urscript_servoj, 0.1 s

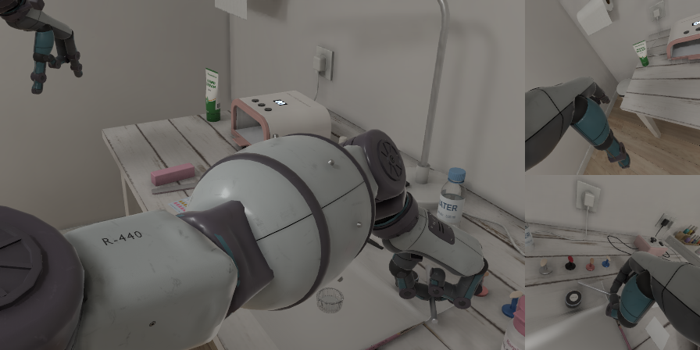R joints -8 69 33 87 39 -64 84, 493 -917 37, 18 2 -98, 10 -99 0, 0, tips 24 45 133, 28 66 136, 9 55 81. L joints 81 9 -43 95 16 -99 44, 818 -61 181, 0 0 -100, -100 0 0, 84, tips 21 14 152, 22 -126 154, 8 -56 102. Torso joints 407. Camera -145 -888 524, 85 30 -44, 33 -94 1
servoj([-0.1481, 1.2012, 0.5812, 1.5154, 0.6768, -1.1123, 1.4574]) # right
rq_move(255) # right
set_thumb([0.024, 0.045, 0.133]) # right
set_index([0.028, 0.066, 0.136]) # right
set_middle([0.009, 0.055, 0.081]) # right
servoj([1.4072, 0.1537, -0.7548, 1.6567, 0.2816, -1.7292, 0.7704]) # left
rq_move(75) # left
set_thumb([0.021, 0.014, 0.152]) # left
set_index([0.022, -0.126, 0.154]) # left
set_middle([0.008, -0.056, 0.102]) # left
set_torso([0.407])

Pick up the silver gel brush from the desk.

set_thumb([0.024, 0.048, 0.132]) # right
set_index([0.028, 0.063, 0.134]) # right
set_middle([0.009, 0.054, 0.082]) # right
set_thumb([0.021, 0.013, 0.152]) # left
set_index([0.022, -0.130, 0.153]) # left
set_middle([0.008, -0.054, 0.094]) # left
